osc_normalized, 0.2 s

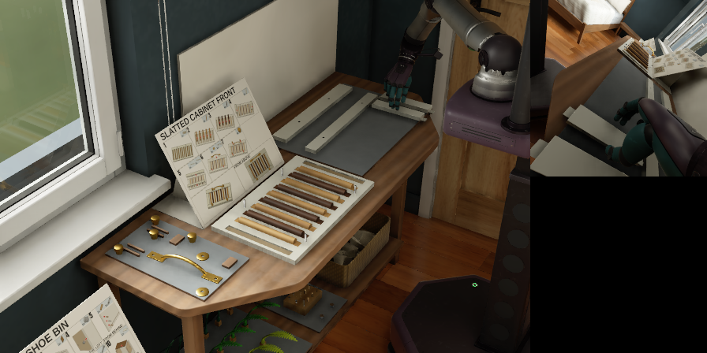R 480 -304 50, 0 3 -100, -1 100 3, 45, tips 15 16 125, 24 77 125, 6 77 125, -10 41 66, -21 39 59. Base. Camera -543 1997 1382, 48 -69 -55, -83 -56 -1

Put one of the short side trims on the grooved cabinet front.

[0.007, 0.004, -0.064, 0.001, 0.001, 0.014, 0.05, 0.000, 0.000, 0.000, 0.000, 0.000, 0.000, 0.000, 0.000, 0.000, 0.000, 0.000, 0.000, 0.000, 0.000, 0.000, 0.000, 0.000, 0.000]
